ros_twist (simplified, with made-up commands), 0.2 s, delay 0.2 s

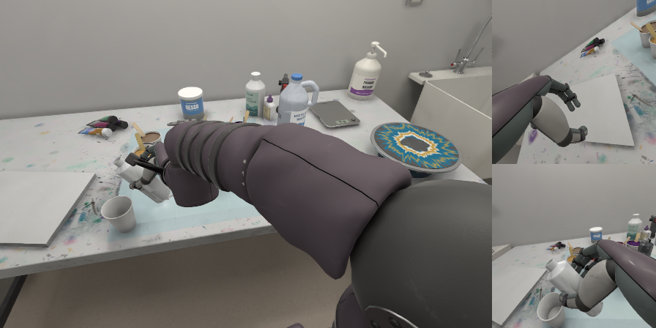R 550 44 208, 41 64 -65, 90 -41 17, 43, tips 16 11 140, 21 69 140, 4 68 141, -13 67 136, -27 65 121. L 659 390 207, 0 -1 -100, -100 -4 0, 39, tips 15 -15 139, 24 -69 140, 6 -69 140, -9 -32 71, -22 -32 62. Camera 50 -31 625, 69 -28 -66, -38 -93 0

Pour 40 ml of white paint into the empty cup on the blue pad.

right_twist: {linear: {x: -0.019, y: -0.234, z: -0.003}, angular: {x: 0.36, y: -0.17, z: -0.07}}
right_gripper: {position: 0.028}
right_thumb: {thumb_x: 0.000, thumb_y: 0.000, thumb_z: 0.000}
right_index: {index_x: 0.000, index_y: 0.000, index_z: 0.000}
right_middle: {middle_x: 0.000, middle_y: 0.000, middle_z: 0.000}
right_ring: {ring_x: 0.000, ring_y: 0.000, ring_z: 0.000}
right_little: {little_x: 0.000, little_y: 0.000, little_z: 0.000}
left_twist: {linear: {x: 0.001, y: -0.004, z: 0.001}, angular: {x: 0.00, y: 0.00, z: 0.00}}
left_gripper: {position: 0.039}
left_thumb: {thumb_x: 0.000, thumb_y: 0.000, thumb_z: 0.000}
left_index: {index_x: 0.000, index_y: 0.000, index_z: 0.000}
left_middle: {middle_x: 0.000, middle_y: 0.000, middle_z: 0.000}
left_ring: {ring_x: 0.000, ring_y: 0.000, ring_z: 0.000}
left_little: {little_x: 0.000, little_y: 0.000, little_z: 0.000}
